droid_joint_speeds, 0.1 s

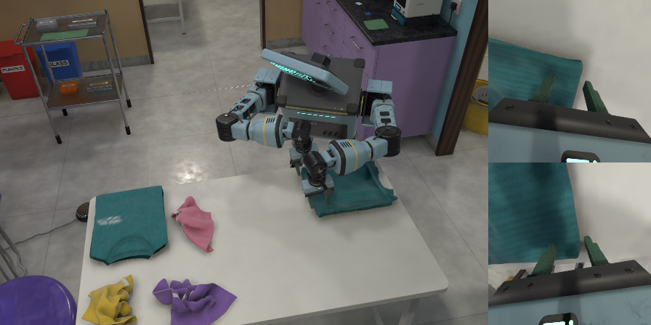R joints 130 18 -82 109 99 -90 68, 422 2 852, -6 12 -99, 41 -90 -13, 55. L joints 137 13 -97 71 100 -98 82, 594 86 850, -6 13 -99, 42 -89 -14, 55. Torso joints 257. Base. Camera 1890 216 2172, -72 -24 -65, -27 96 -5

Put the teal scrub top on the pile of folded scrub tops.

[-0.07, 0.09, -0.10, 0.08, -0.10, 0.19, 0.01, 0.50, -0.05, -0.10, -0.09, -0.04, -0.06, -0.01, 0.03, 0.50, -0.012, 0.000, 0.000, 0.00]
